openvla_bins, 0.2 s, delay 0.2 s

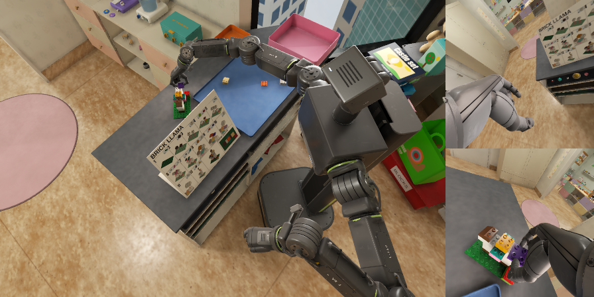R -218 -326 1324, 19 60 78, -98 19 10, 17, tips 14 18 91, 15 58 92, 5 37 53, -9 36 47, -19 35 43. L 102 264 753, 6 44 89, 99 7 -10, 30, tips 13 -10 104, 12 -69 105, 5 -37 63, -8 -34 55, -17 -32 50. Base. Camera 1157, -6 -45 -89

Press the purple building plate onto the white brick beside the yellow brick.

129 130 133 128 128 128 6 128 128 128 128 128 128 128 128 128 128 128 128 128 128 128 128 128 128 128 128 128 96 128 128 128 128 128 128 128 128 128 128 128 128 128 128 128 128 128 128
